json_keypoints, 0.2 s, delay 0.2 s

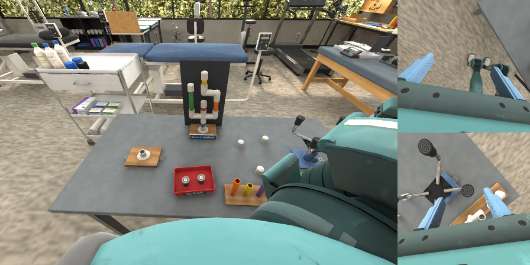R 48 -732 250, 11 -28 -95, -93 -36 0, 75. L 426 336 320, 0 0 -100, 0 -100 0, 110. Base. Head -34 44. Camera 97 -47 581, 59 -41 -69, -57 -82 0
{"right": {"points": [35.1, -698.6, 364.7, 91.9, -714.7, 250.0, 3.8, -749.2, 250.2]}, "left": {"points": [426.1, 335.8, 440.3, 426.1, 270.9, 320.3, 426.1, 400.9, 320.3]}, "base": [0.0, 0.0, 0.000], "head": [-0.601, 0.765]}

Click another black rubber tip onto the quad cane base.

{"right": {"points": [35.4, -666.0, 388.9, 92.2, -681.9, 274.1, 3.6, -716.3, 274.4]}, "left": {"points": [426.0, 336.1, 440.3, 426.0, 271.1, 320.3, 426.0, 401.1, 320.3]}}
